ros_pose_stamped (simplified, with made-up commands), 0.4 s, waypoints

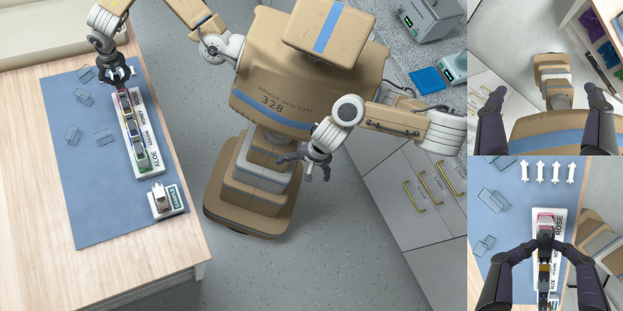R 118 -613 173, 0 1 -100, -64 77 0, 19, tips 0 -18 145, 0 17 146. L 270 84 310, 0 0 -100, 0 -100 0, 126, tips 0 75 146, 0 -74 147. Base. Camera 725 -77 1269, -40 -4 -91, -32 94 10
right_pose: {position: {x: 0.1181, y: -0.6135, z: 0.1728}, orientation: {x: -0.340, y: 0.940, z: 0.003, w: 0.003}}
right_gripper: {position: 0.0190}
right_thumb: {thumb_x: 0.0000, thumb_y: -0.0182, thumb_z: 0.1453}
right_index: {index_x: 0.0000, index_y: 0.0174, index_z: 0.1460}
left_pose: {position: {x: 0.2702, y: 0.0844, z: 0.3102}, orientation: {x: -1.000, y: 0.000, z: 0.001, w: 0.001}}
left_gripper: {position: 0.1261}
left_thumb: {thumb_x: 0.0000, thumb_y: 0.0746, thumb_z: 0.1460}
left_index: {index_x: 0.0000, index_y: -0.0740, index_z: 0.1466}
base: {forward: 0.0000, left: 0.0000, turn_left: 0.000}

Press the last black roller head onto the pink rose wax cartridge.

right_pose: {position: {x: 0.1180, y: -0.6133, z: 0.1764}, orientation: {x: -0.340, y: 0.940, z: 0.004, w: 0.003}}
right_gripper: {position: 0.0326}
right_thumb: {thumb_x: 0.0000, thumb_y: -0.0241, thumb_z: 0.1453}
right_index: {index_x: 0.0000, index_y: 0.0248, index_z: 0.1459}
left_pose: {position: {x: 0.2702, y: 0.0838, z: 0.3105}, orientation: {x: -1.000, y: 0.000, z: 0.001, w: 0.001}}
base: {forward: -0.0002, left: -0.0002, turn_left: -0.001}
